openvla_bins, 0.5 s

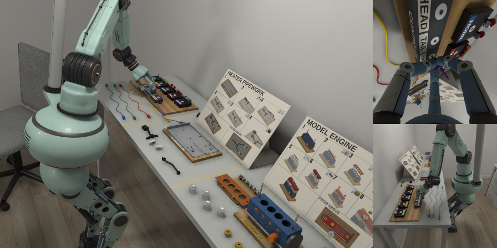R -179 -186 1852, 61 73 30, 79 -56 -23, 3, tips 0 -5 144, 11 5 146, -11 5 145. Base. Camera 807, 9 -87 -48

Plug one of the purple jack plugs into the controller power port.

129 120 124 128 128 128 9 128 128 128 128 128 128 128 128 128 128 128 128
